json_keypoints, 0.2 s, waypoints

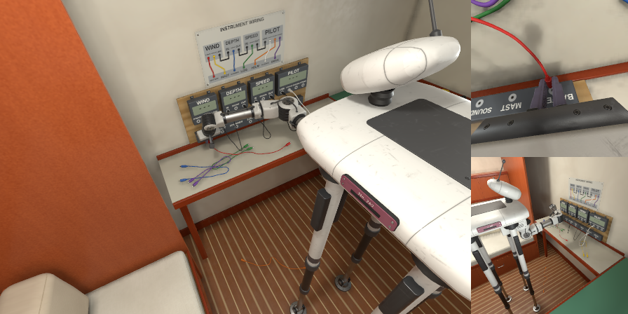R 848 306 873, 51 0 -86, -1 100 -1, 12. Base. Camera -188 524 1705, 69 -24 -68, -42 -90 -11
{"arm": {"points": [787.5, 306.4, 977.0, 848.4, 290.2, 873.7, 847.9, 321.8, 873.3]}, "base": [0.0, 0.0, 0.000]}

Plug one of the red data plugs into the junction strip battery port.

{"arm": {"points": [797.5, 307.4, 978.4, 859.2, 297.0, 875.5, 858.9, 317.0, 875.3]}, "base": [0.1, 0.0, 0.000]}
